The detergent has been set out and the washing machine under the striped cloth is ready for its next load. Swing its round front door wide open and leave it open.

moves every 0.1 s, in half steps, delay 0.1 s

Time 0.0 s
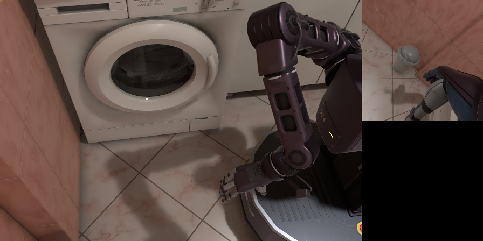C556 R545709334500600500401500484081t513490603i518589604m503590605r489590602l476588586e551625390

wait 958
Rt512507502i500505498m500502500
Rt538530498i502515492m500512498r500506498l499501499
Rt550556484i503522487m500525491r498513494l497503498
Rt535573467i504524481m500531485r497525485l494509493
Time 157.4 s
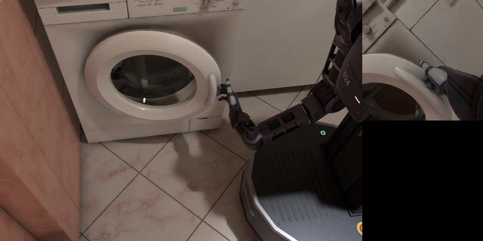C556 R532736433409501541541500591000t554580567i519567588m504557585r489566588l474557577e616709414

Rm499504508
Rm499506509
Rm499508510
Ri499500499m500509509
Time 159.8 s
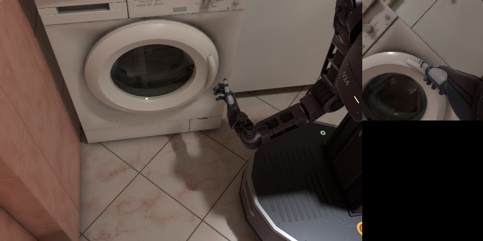C556 R530736433408500539539500592000t554580567i519568588m504571593r489566588l474557577e616709414

hold
hold
hold
hold
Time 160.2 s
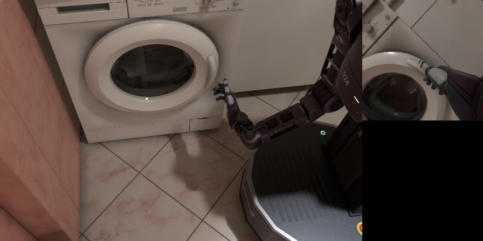C556 R530736433408500539539500592000t554580567i519568588m504571593r489566588l474557577e616709414

hold
hold
hold
hold
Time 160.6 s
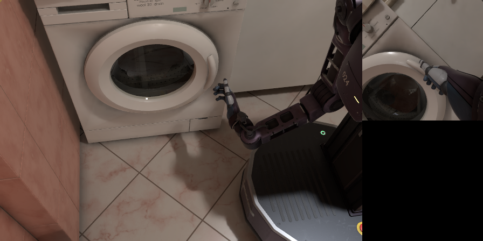C556 R530736433408500539539500592000t554580567i519568588m504571593r489566588l474557577e616709414

hold
R523496503500486500500
R547490508500472500500
R559482516501464502500e589480581
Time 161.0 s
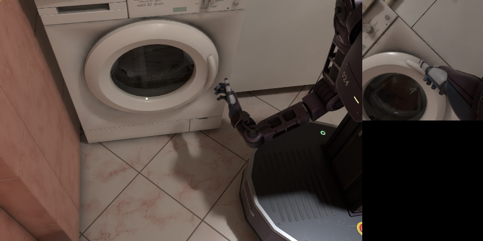C556 R533736434406501534534500594000t554580567i519568588m504571593r489566588l474557577e618709416

R551478522501466502500e577474589
R540474533502474499500
R505498502499500503500
hold
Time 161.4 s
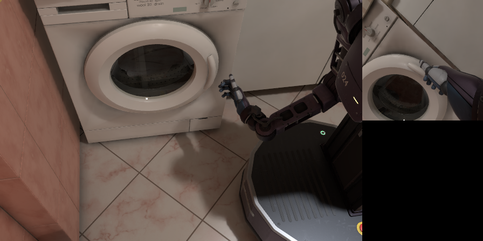C556 R536733434403499524524502597000t554580567i519568588m504571593r489566588l474557577e627707423

R504498500500500500500
hold
hold
hold
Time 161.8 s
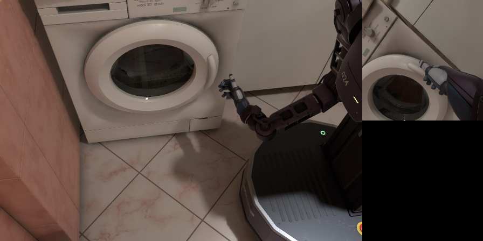C556 R535733434403498524524502597000t554580567i519568588m504571593r489566588l474557577e626707423

hold
hold
hold
hold
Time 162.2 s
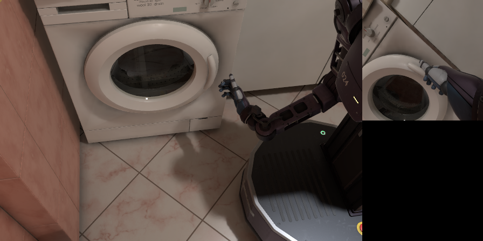C556 R535733434403498524524502597000t554580567i519568588m504571593r489566588l474557577e627707423

hold
hold
hold
hold
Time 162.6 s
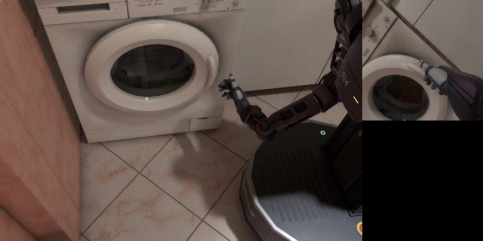C556 R535733434403498524524502597000t554580567i519568588m504571593r489566588l474557577e627707423

hold
hold
hold
hold
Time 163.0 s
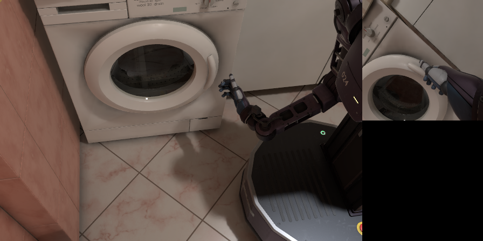C556 R535733434403498524524502597000t554580567i519568588m504571593r489566588l474557577e627707423

hold
hold
hold
hold
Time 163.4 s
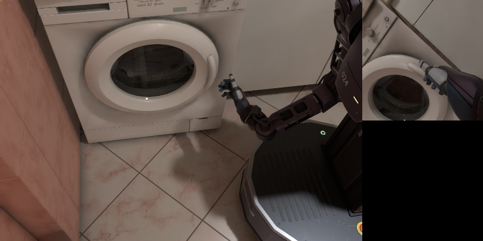C556 R535733434403498524524502597000t554580567i519568588m504571593r489566588l474557577e627707423

hold
hold
hold
hold
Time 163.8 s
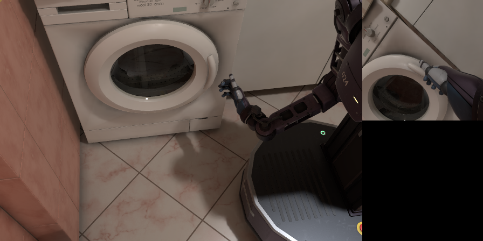C556 R535733434403498524524502597000t554580567i519568588m504571593r489566588l474557577e627707423

hold
hold
hold
hold
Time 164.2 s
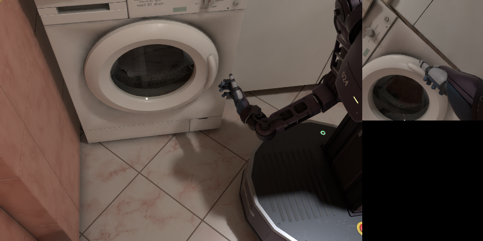C556 R535733434403498524524502597000t554580567i519568588m504571593r489566588l474557577e627707423

hold
hold
hold
hold
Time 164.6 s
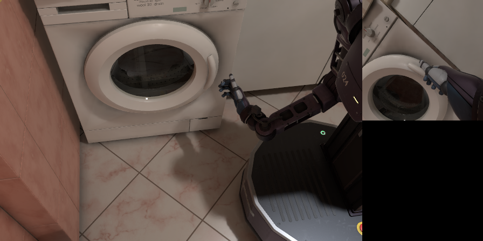C556 R535733434403498524524502597000t554580567i519568588m504571593r489566588l474557577e627707423

hold
hold
hold
hold
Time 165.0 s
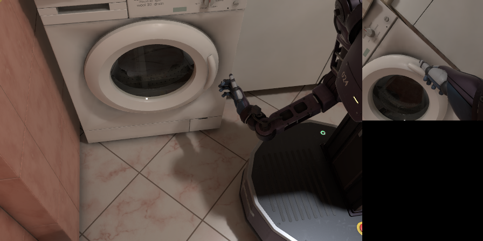C556 R535733434403498524524502597000t554580567i519568588m504571593r489566588l474557577e627707423

hold
hold
hold
hold
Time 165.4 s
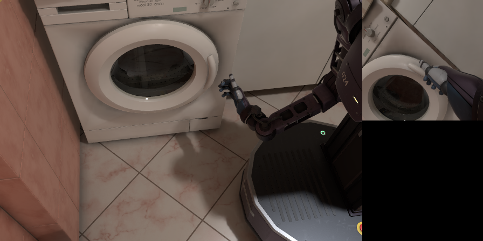C556 R535733434403498524524502597000t554580567i519568588m504571593r489566588l474557577e627707423

hold
hold
hold
hold
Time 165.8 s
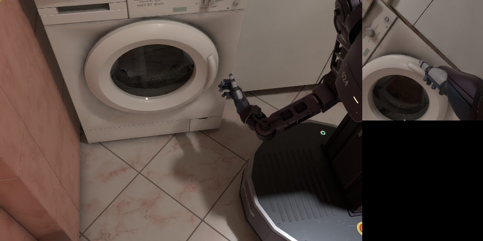C556 R535733434403498524524502597000t554580567i519568588m504571593r489566588l474557577e627707423

hold
hold
hold
hold
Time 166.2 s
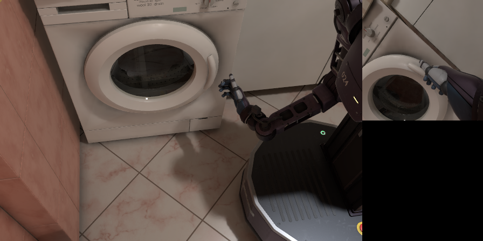C556 R535733434403498524524502597000t554580567i519568588m504571593r489566588l474557577e627707423

hold
hold
hold
hold
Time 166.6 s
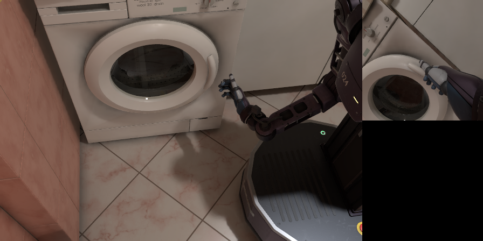C556 R535733434403498524524502597000t554580567i519568588m504571593r489566588l474557577e627707423

hold
hold
hold
hold
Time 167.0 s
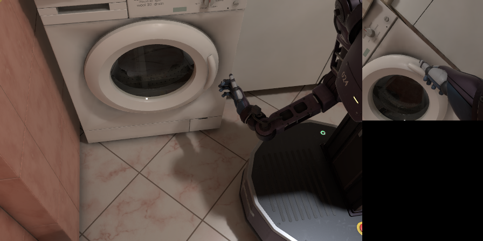C556 R535733434403498524524502597000t554580567i519568588m504571593r489566588l474557577e627707423

hold
hold
hold
hold
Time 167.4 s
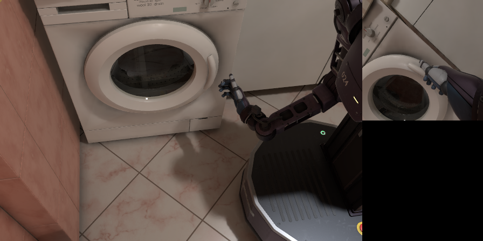C556 R535733434403498524524502597000t554580567i519568588m504571593r489566588l474557577e627707423

hold
hold
hold
hold
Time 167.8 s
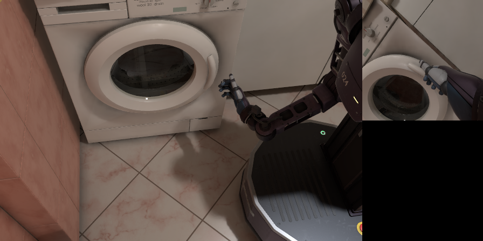C556 R535733434403498524524502597000t554580567i519568588m504571593r489566588l474557577e627707423

hold
hold
hold
hold
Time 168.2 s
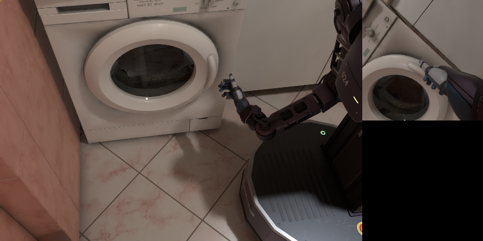C556 R535733434403498524524502597000t554580567i519568588m504571593r489566588l474557577e627707423

hold
hold
hold
hold
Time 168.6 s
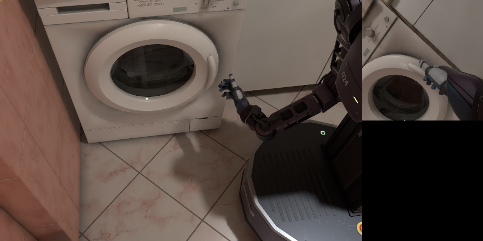C556 R535733434403498524524502597000t554580567i519568588m504571593r489566588l474557577e627707423

hold
hold
hold
hold
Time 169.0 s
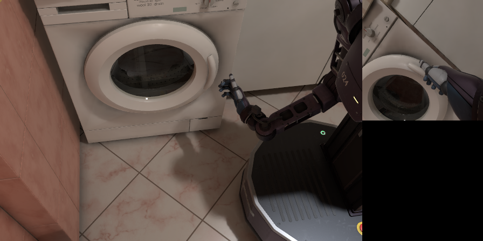C556 R535733434403498524524502597000t554580567i519568588m504571593r489566588l474557577e627707423

hold
hold
hold
hold
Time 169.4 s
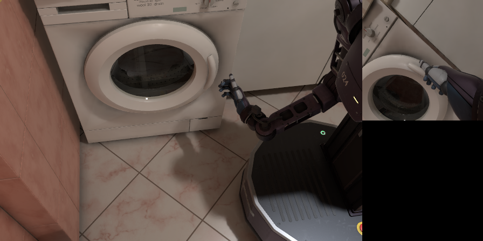C556 R535733434403498524524502597000t554580567i519568588m504571593r489566588l474557577e627707423

hold
hold
hold
hold
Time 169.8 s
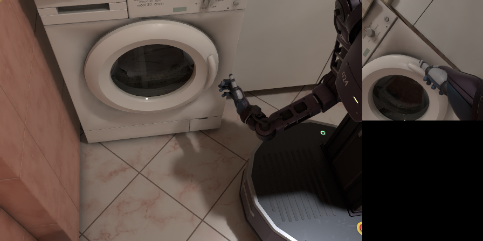C556 R535733434403498524524502597000t554580567i519568588m504571593r489566588l474557577e627707423

hold
hold
hold
hold
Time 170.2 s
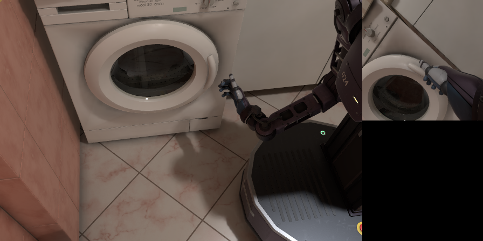C556 R535733434403498524524502597000t554580567i519568588m504571593r489566588l474557577e627707423

hold
hold
hold
hold
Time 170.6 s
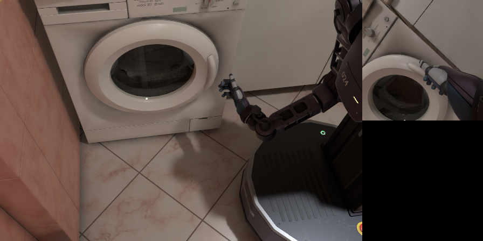C556 R535733434403498524524502597000t554580567i519568588m504571593r489566588l474557577e627707423

hold
hold
hold
hold
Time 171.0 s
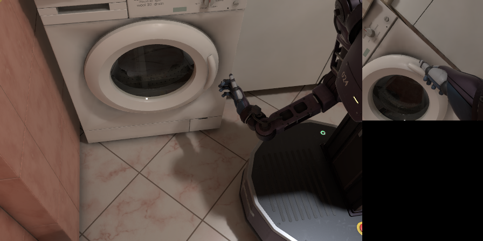C556 R535733434403498524524502597000t554580567i519568588m504571593r489566588l474557577e627707423

hold
hold
hold
hold
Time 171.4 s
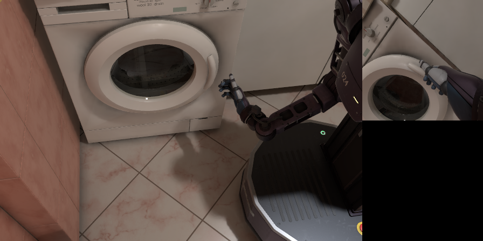C556 R535733434403498524524502597000t554580567i519568588m504571593r489566588l474557577e627707423

hold
hold
hold
hold
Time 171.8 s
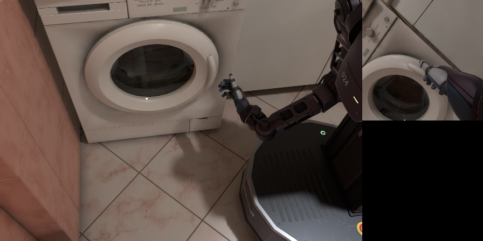C556 R535733434403498524524502597000t554580567i519568588m504571593r489566588l474557577e627707423

hold
hold
hold
hold
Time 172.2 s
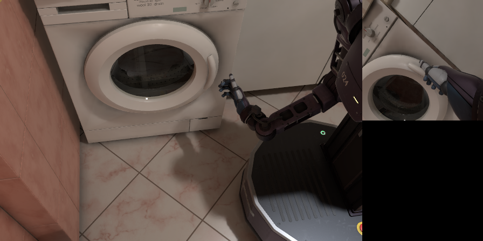C556 R535733434403498524524502597000t554580567i519568588m504571593r489566588l474557577e627707423

hold
hold
hold
hold
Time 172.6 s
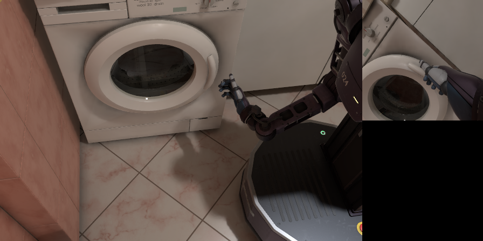C556 R535733434403498524524502597000t554580567i519568588m504571593r489566588l474557577e627707423

hold
hold
hold
hold
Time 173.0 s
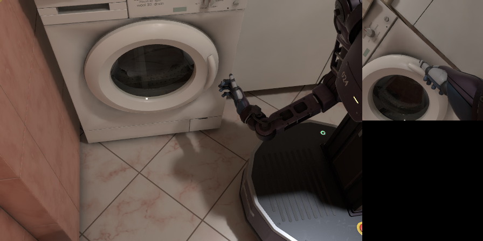C556 R535733434403498524524502597000t554580567i519568588m504571593r489566588l474557577e627707423

hold
hold
hold
hold
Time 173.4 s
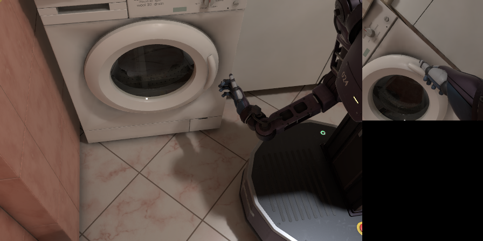C556 R535733434403498524524502597000t554580567i519568588m504571593r489566588l474557577e627707423

hold
hold
hold
hold
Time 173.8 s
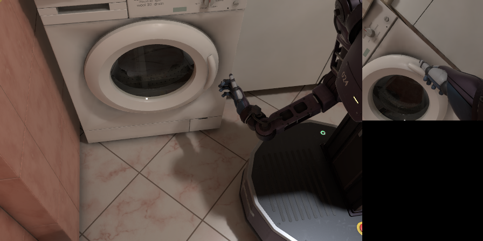C556 R535733434403498524524502597000t554580567i519568588m504571593r489566588l474557577e627707423

hold
hold
hold
hold
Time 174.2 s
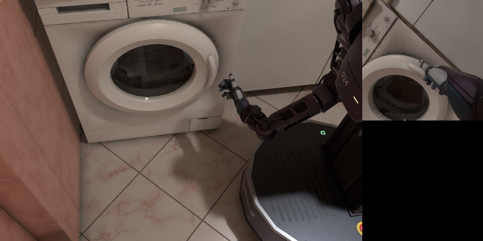C556 R535733434403498524524502597000t554580567i519568588m504571593r489566588l474557577e627707423

hold
hold
hold
hold
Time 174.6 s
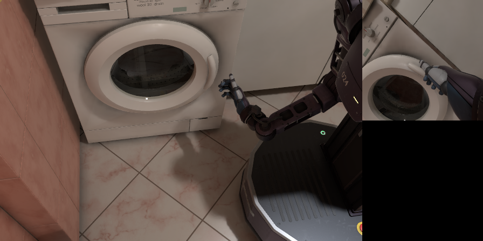C556 R535733434403498524524502597000t554580567i519568588m504571593r489566588l474557577e627707423

hold
hold
hold
hold
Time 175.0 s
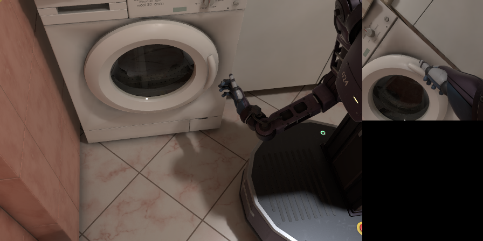C556 R535733434403498524524502597000t554580567i519568588m504571593r489566588l474557577e627707423

hold
R502508521501512497500e493502483
R498514540502524495500
R491514554503532497500
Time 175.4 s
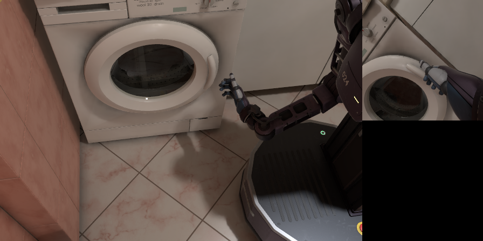C556 R536734437404499529529501596000t554580567i519568588m504571593r489566588l474557577e626707422

R490514559501534497500
R490510559500534500500
R491504554500532500500
R488502542500526500500
